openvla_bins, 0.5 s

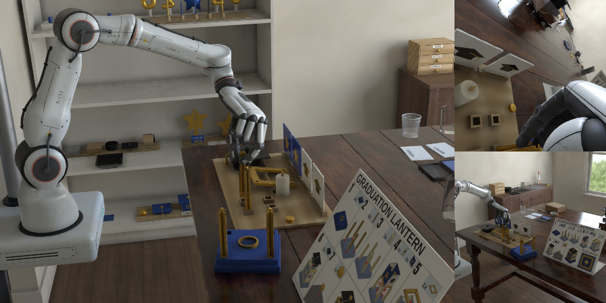R 41 15 1659, -18 98 6, 80 18 -57, 9, tips 22 52 176, 34 82 178, 9 82 178, -14 58 82, -31 59 74. Base. Camera 778, -4 -93 -37

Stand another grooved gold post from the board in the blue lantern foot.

127 104 117 136 134 112 0 128 128 128 128 128 128 128 128 128 128 129 127 128 128 127 128 128 128
